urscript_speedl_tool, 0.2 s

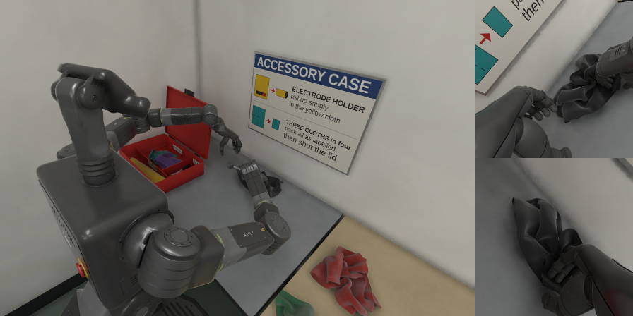R 116 739 840, 0 100 0, 46 0 89, 25, tips 15 28 124, 21 68 125, 4 69 125, -13 65 122, -28 67 109. L -5 597 952, -5 100 -2, -91 -6 -40, 60, tips 15 -9 124, 21 -84 125, 4 -84 125, -12 -84 122, -28 -87 109. Base. Camera 1559, 3 55 83, 100 -5 0

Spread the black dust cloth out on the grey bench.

speedl(in_tool([0.000, 0.000, 0.000, 0.00, 0.00, 0.00]), a=5) # right
rq_move(208) # right
set_thumb([0.000, 0.022, -0.003]) # right
set_index([0.000, -0.011, -0.004]) # right
set_middle([0.000, -0.011, -0.004]) # right
set_ring([0.000, -0.007, 0.000]) # right
set_little([0.000, -0.007, 0.000]) # right
speedl(in_tool([0.000, 0.000, 0.000, 0.00, 0.00, 0.00]), a=5) # left
rq_move(97) # left
set_thumb([0.000, 0.000, 0.000]) # left
set_index([0.000, 0.000, 0.000]) # left
set_middle([0.000, 0.000, 0.000]) # left
set_ring([0.000, 0.000, 0.000]) # left
set_little([0.000, 0.000, 0.000]) # left
set_base([0.000, 0.000, 0.00])
